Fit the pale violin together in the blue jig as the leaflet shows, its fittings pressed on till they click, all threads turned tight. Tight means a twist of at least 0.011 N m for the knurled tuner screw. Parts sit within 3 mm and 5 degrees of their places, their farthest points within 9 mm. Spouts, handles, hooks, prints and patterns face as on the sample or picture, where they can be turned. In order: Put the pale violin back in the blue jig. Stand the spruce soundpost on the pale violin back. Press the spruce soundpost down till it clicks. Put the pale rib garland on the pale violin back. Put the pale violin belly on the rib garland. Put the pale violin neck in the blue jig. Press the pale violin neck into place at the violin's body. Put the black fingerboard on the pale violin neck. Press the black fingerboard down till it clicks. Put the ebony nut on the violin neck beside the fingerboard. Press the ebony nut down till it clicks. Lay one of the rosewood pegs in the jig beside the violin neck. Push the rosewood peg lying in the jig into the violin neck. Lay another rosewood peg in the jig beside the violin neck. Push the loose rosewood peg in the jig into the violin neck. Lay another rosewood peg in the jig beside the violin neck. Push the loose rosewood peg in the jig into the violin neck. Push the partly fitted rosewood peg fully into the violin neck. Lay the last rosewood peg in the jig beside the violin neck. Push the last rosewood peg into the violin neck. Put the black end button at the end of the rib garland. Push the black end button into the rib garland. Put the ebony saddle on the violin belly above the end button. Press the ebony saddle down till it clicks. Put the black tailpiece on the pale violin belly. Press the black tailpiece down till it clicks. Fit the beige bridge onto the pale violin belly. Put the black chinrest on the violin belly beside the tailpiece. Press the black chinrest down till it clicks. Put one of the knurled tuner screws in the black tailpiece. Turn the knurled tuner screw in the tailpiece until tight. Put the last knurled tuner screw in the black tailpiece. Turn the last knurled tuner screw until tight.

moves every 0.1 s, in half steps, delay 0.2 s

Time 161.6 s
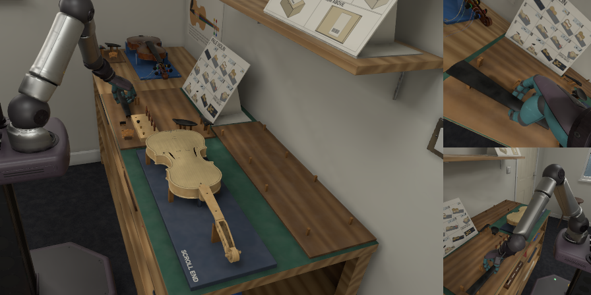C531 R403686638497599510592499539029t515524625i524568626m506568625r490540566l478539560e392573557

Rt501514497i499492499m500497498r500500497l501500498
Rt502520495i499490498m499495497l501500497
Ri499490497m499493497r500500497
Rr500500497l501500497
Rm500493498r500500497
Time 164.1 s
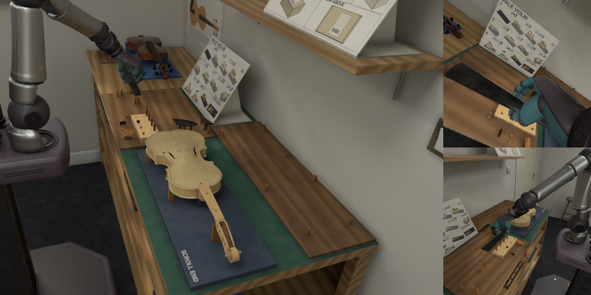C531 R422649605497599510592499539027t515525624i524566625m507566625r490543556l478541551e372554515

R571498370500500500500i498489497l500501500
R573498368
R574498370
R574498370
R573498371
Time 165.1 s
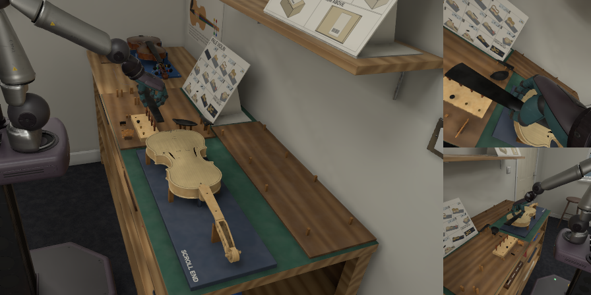C531 R451649554496599510592500538027t515525624i524566625m507566625r490543556l478542551e358554508

R574498370
R573498371
R573498371
R571498370
R571500370
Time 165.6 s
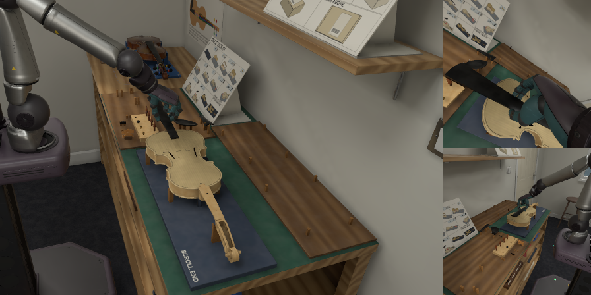C531 R466649529496599510592500539027t515525624i524566625m507566625r490543556l478542551e368554511

R571500370
R573500371
R571500370e594522473
R571500370e593528464
R571500370
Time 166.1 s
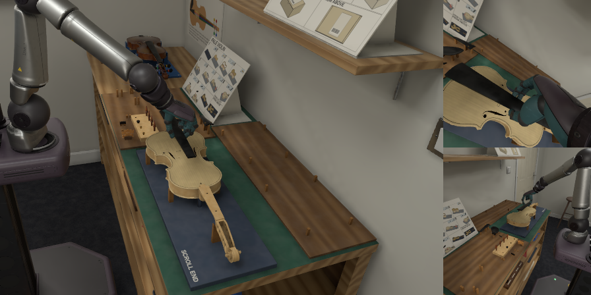C531 R481649503496599510592500539027t515525624i524566625m507566625r490543556l478542551e385557509

R569508373
R568522377
R561542390
R550558406
R536562429
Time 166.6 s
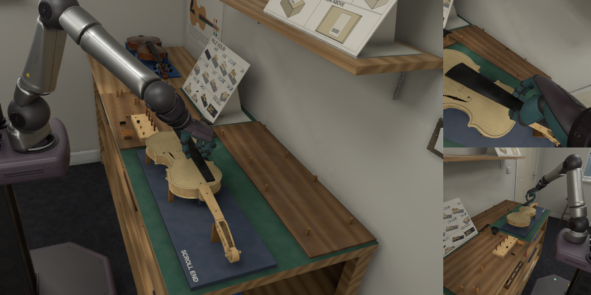C531 R495652478496599510592500539027t515525624i524566625m507566625r490543556l478542551e404564500

R523554452498500499500
R513538472
hold
R501508496
hold
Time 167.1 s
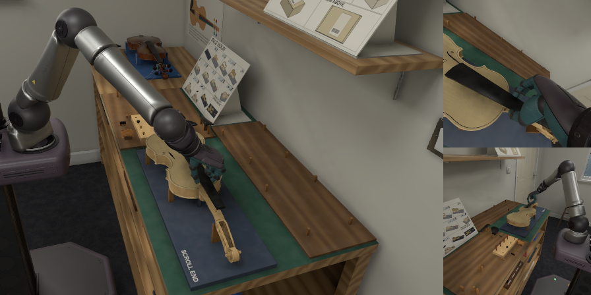C531 R500662468496599510592500539027t515525624i524566625m507566625r490543556l478542551e413571493

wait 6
R496498502
hold
hold
hold
R499504502504500501500t503518496i499488497
R499510502506500502500
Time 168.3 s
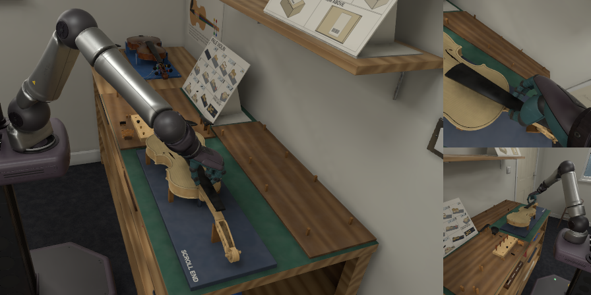C531 R500663468496599510592500539027t515525624i524566625m507566625r490543556l478542551e413571493

R499516502509502502500
R499518502510502500500
R497516500
R498512499507500501500
R498508496506500502500
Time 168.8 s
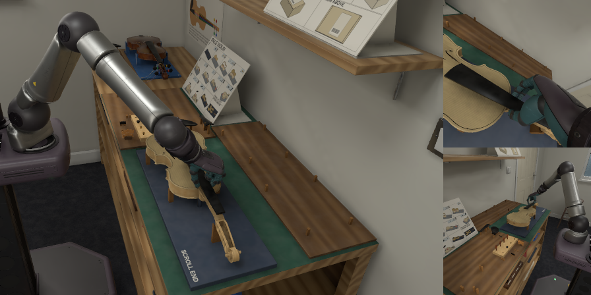C531 R500666469496599515592498538026t515524624i524566626m507566625r490543556l478542551e415573491

R500504497506500502500
R500502500506500502500
R499500502506500502500
R499498502506500502500
R496498502506500502500
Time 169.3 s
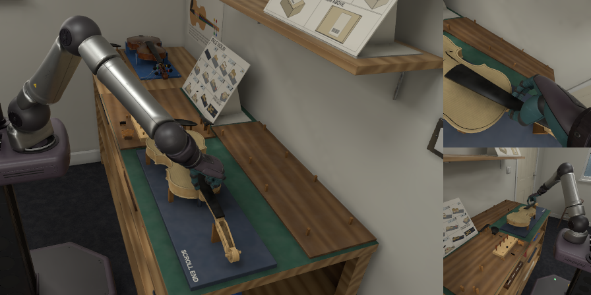C531 R500667469494598519592498538026t515524624i524566626m507566625r490543556l478542551e416575489

R496498499506500502500
R495500496506500502500i498488496
R498500496
R500500497504500501500
R500500500503500503500
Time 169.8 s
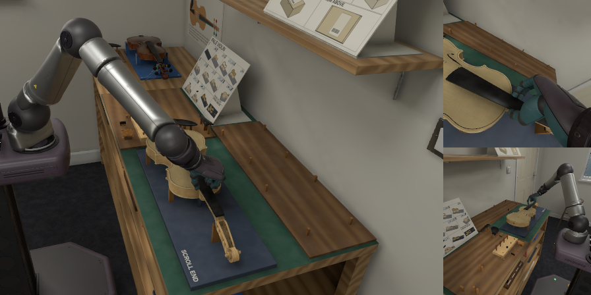C531 R500667468493597522592498538025t515525625i524565626m507566625r490543556l478542551e417576488

R499500502503500503500
R499502502
hold
R497502500
hold
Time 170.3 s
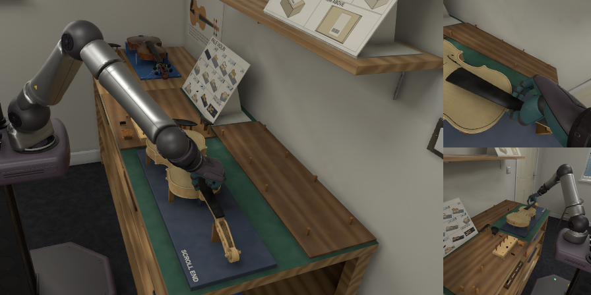C531 R500668468491597524592499538026t515524625i524565626m507566625r490543556l478542551e418577487

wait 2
Rt502515497i498490497m500496499
Rt501505499i499497499m500499500
Rt500499500i500501500m500501500
Rt500497500i500503500m500503500
Rt500495500i500504500m500505500
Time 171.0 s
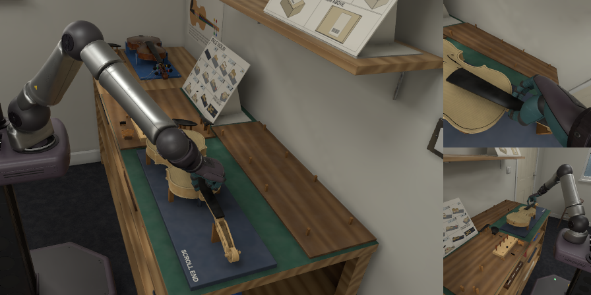C531 R500668468491597524592499538028t515523625i524566626m507566625r490543556l478542551e418577487

Rt500492499i500511499m500510500r500498504l501498503
Rt500495499i500508499m500507500r500499503l501497505
Rt500499500i500505500r500498506l500499503
Rr500499503l500499505
hold
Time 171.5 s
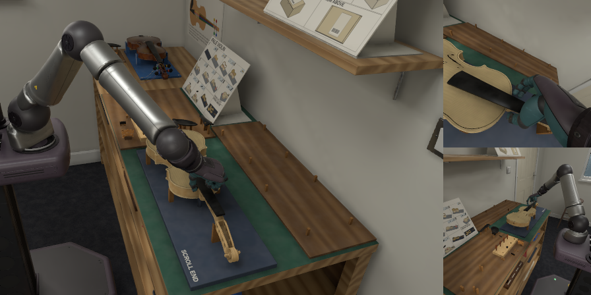C531 R500668468491597524592499538045t515516624i524576625m507576625r490542559l479540554e418577487

Ri500499500r500500502l501499504
R498488499
R499474494r500500502
R502458491r500500502
R502450488
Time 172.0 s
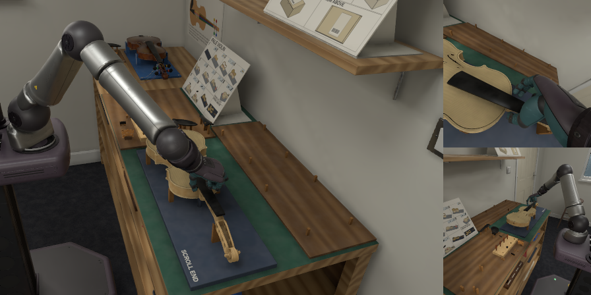C531 R500667468491597524592499538044t515517625i524576625m507576625r490541563l479539559e418576487

R502448488r500500502
R500454490r500499501
R501468493
hold
hold
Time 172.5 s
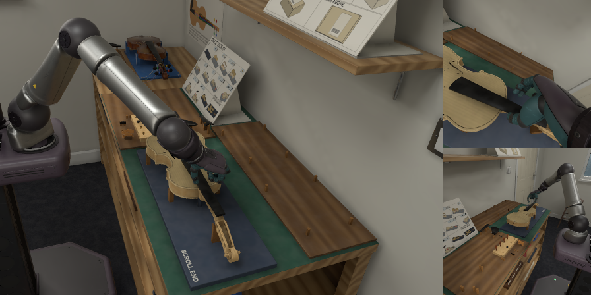C531 R501658466492597524592499538044t515517625i524576625m507576625r490540566l479539560e416575488

hold
hold
Rt504502500i500504500m499501500
Rt528515498i501519499m500513503r500499505l500500501
Rt548537486i502540492m499539500r498509535l500500514
Rt547556469i502556476m499560488r493552554l492521540
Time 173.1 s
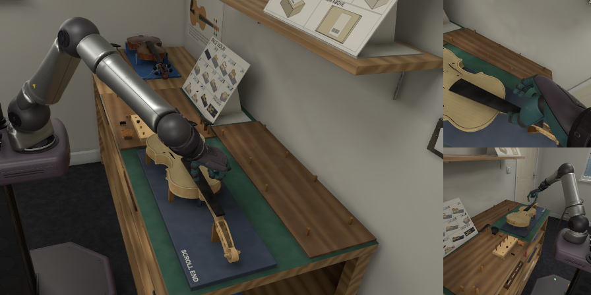C531 R501657466491597524592499538046t525521625i524583626m506580626r490540567l479539560e416575488

Rt520564457i502544474m498557476r493595530l482564536
R497498500t494552462i500521484m498535478r495587498l478577511
Rt485529479i500508492l488555488
Rt491508496i499500501m500503497l499516492
Rt496494507i494479518m499479515r501494504l501503497
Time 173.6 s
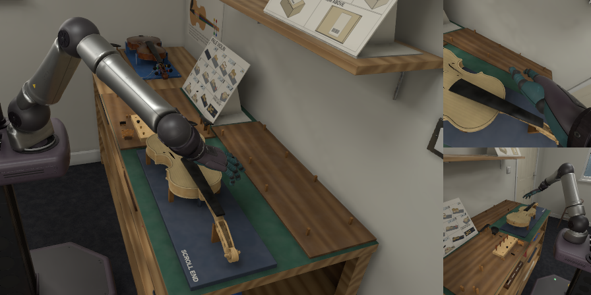C531 R501657466491597524592499538030t563600575i526640600m504651604r483636606l458613594e416575488

Rt493479512i491446529m499432520r502454517l502484508
Rt483466511i492420521m501402488r505414496l510444506
Rt471457501i497432506m503423457r506418458l516427477
Rt473465494i501460497m503465453r505454451l513447462
Rt481478493l509482464
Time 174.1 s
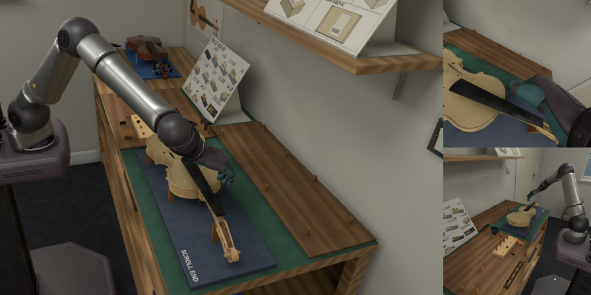C531 R501657466491597524592499538000t542568588i516563628m505551599r488550600l469556596e416575488

Rt491490497
Rt495497497m500499498r500500494l501501494
R500500497501500496500t497499498
R500502490500502490500t499500498r500501497
R502508478498502480500t499500498
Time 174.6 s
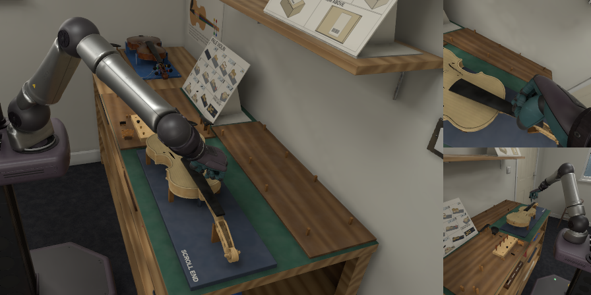C531 R501657466492597524592498538000t522544582i518548625m506544574r490540567l477539560e416575488

R502512468497502469500t500500499
R504516460496502463500
R506516454495502458500
R507516457496502461500e489506463
R506514464496502466500
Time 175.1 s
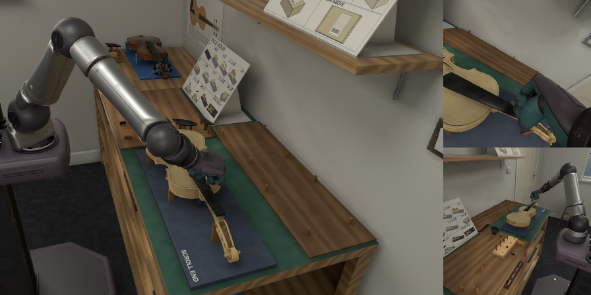C531 R503660459511597523591481537000t521544580i518547624m506543574r490540566l477539560e413574482

R503510474498502478500
R501504486498502486500
hold
hold
hold
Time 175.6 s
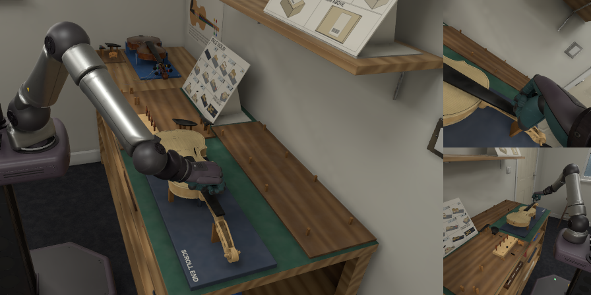C531 R505662454526594521587468537000t521544580i518547624m506543574r490540566l477539560e412576478

hold
R496498502
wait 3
R499506502
R497514503
R496520505
R496522505
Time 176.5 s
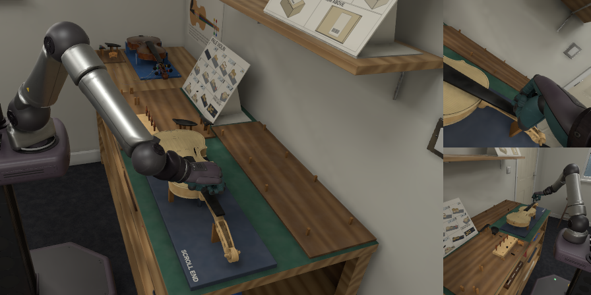C531 R505663454527594521587467537000t521544580i518547624m506543574r490540566l477539560e412576478

R497518503
R496514502
R497510500
R497510500
Ri499501500
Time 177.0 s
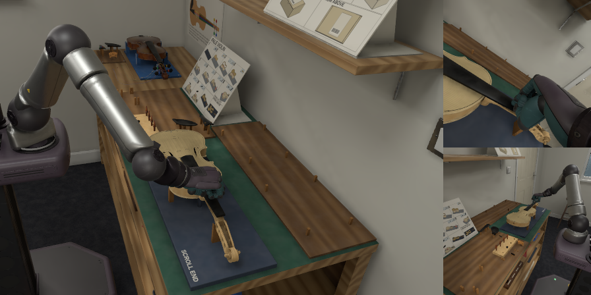C531 R505666455527594521587467537000t521544580i518547624m506543574r490540566l477539560e413577477

hold
Ri499502501
hold
hold
Ri499502501
Ri500501500
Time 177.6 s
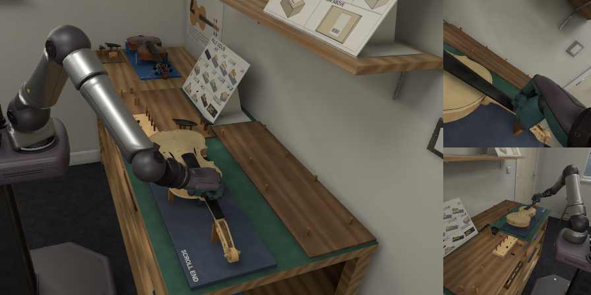C531 R505667455527594521587467537000t521544580i517547624m506543574r490540566l477539560e413577476

Ri500501500
Ri499502501
Ri499502501
Ri499503501
R497508500
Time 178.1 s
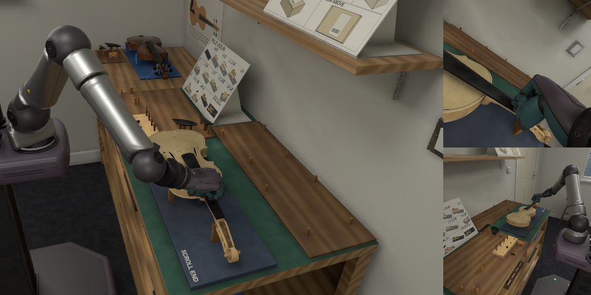C531 R505667455527594521587467537000t521544580i517548624m506543574r490540566l477539560e413577476

R497512500
R497516500
R499520502
R499524502
R499526502
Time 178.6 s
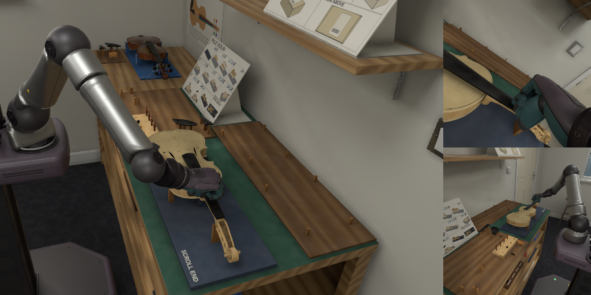C531 R505667455527594521587467537000t521544580i517549625m506543574r490540566l477539560e413577476

Ri499500500
R500524500i499500500
hold
Ri500499500
hold
hold
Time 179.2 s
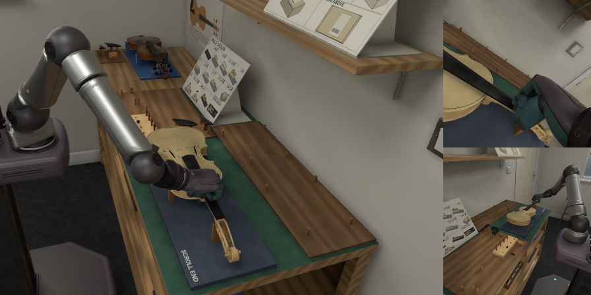C531 R505668455528594521587466537000t521544580i517549625m506543574r490540566l477539560e413578476

R500516500
R500510500
R500500500
R499490502
R497474500
R497456500
R497438500
